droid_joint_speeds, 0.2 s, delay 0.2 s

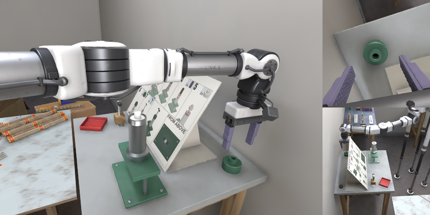R joints -7 85 83 40 -82 -91 -95, 916 -163 879, -2 1 -100, -88 47 2, 74. Torso joints 656. Base. Camera 412 -289 1192, 70 58 -42, 66 -75 5

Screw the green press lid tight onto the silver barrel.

[0.00, 0.00, 0.00, 0.01, 0.00, 0.00, 0.00, 0.33, 0.000, 0.000, 0.000, 0.00]
